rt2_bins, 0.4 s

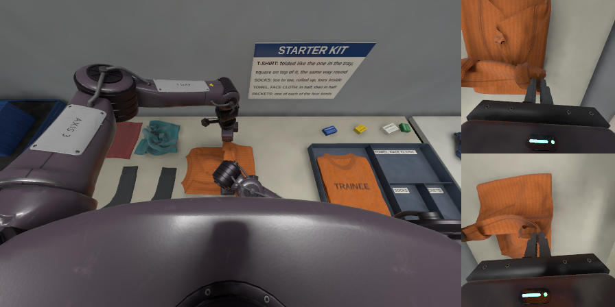R 303 8 177, 19 1 -98, -98 -1 -19, 4. L 518 10 179, 9 0 -100, 100 1 9, 7. Base. Head 0 63. Camera 119 -4 801, 45 0 -89, 0 -100 0

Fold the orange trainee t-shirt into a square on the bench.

0 128 129 128 128 128 128 240 128 129 128 128 128 128 239 128 128 128 128 128
